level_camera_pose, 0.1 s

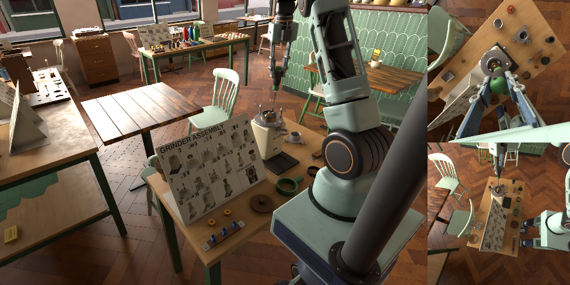R 253 324 973, 0 100 -1, 99 0 12, 32. Base. Camera 734, -2 57 82, 100 3 0
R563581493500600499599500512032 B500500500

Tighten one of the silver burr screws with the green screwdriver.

R563581493500600499584500554000
